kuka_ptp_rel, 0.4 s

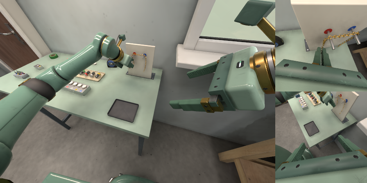R joints 98 44 -46 142 122 -103 -117, 395 -79 1066, 38 56 -73, 89 -44 13, 110. L joints 82 36 -56 96 -148 86 -3, 674 138 941, 59 -33 -74, -50 -87 -1, 5. Torso joints 206. Camera 205 14 1238, 67 12 -74, 18 -98 0

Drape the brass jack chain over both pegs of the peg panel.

L: PTP_REL {A1 -0.02, A2 -0.05, A3 -0.01, A4 -0.15, A5 0.03, A6 -0.06, A7 -0.06}
L: GRIP(30.2)
